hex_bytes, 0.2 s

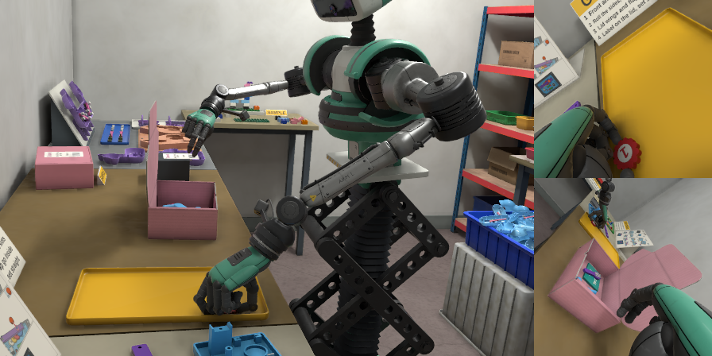R -190 354 1635, -34 89 -32, 1 -34 -94, 50, tips 15 14 124, 24 79 125, 7 80 126, -10 40 66, -21 39 59. L -41 494 920, 0 100 1, 94 -1 35, 19, tips 16 -22 107, 17 -69 108, 6 -43 74, -10 -40 66, -21 -40 59. Base. Camera 495, 2 25 97, 100 -6 0

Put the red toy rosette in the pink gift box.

80080080080080080079F8008008008008008008008008008008008008008008008027F9803800800800D2F7FF7ED7F88028047F38008007DF8017F97E08038017E8800800800
